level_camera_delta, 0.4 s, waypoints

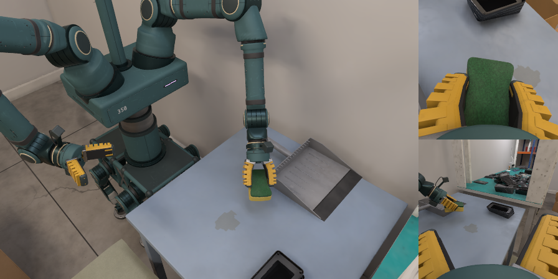R -303 593 545, 96 7 -29, -27 -18 -94, 87. L 120 757 603, 1 66 -75, -100 -5 -5, 46. Camera 854, -3 69 73, 100 4 0

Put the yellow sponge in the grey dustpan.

R500500500 L519494508506491500496
